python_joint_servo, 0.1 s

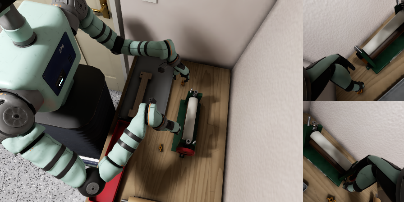R joints 47 30 -48 104 56 -106 98, 500 -73 965, 0 5 -100, 100 -4 0, 23, tips 13 14 105, 13 62 105, 6 37 62. L joints 23 16 -7 103 45 -100 47, 511 210 932, -1 -6 -100, -100 4 1, 25, tips 13 -13 105, 13 -64 105, 5 -37 62. Torso joints 335. Base. Camera 454 -355 1795, -7 44 -90, 98 19 2
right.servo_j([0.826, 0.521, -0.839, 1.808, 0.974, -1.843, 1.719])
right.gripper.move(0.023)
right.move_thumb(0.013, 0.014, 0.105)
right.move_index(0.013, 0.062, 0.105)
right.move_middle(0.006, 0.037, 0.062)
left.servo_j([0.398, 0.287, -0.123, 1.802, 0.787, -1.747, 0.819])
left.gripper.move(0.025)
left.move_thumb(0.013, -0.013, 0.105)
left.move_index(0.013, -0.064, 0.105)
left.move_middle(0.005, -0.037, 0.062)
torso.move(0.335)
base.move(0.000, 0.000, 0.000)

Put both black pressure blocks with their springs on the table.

right.servo_j([0.886, 0.554, -0.786, 1.689, 1.009, -1.737, 1.583])
right.gripper.move(0.025)
right.move_thumb(0.012, 0.013, 0.105)
right.move_index(0.013, 0.066, 0.105)
right.move_middle(0.006, 0.037, 0.063)
left.servo_j([0.540, 0.262, -0.129, 1.658, 0.773, -1.733, 0.824])
left.move_index(0.013, -0.065, 0.105)
left.move_middle(0.006, -0.037, 0.062)
